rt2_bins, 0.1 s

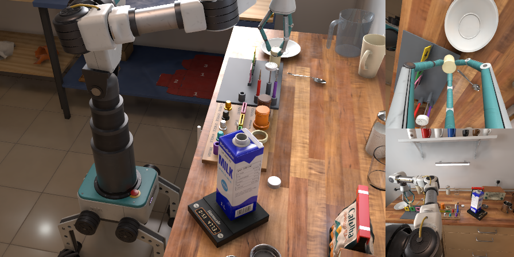R 580 195 984, 0 -1 -100, 100 -10 0, 33, tips 0 -24 198, 18 11 199, -20 12 199. Base. Camera 582 -1231 1770, -16 76 -63, 98 21 0

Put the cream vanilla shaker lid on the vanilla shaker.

0 128 128 128 128 128 128 228 128 128 128 128 128 128 128 128 128 128 128 128
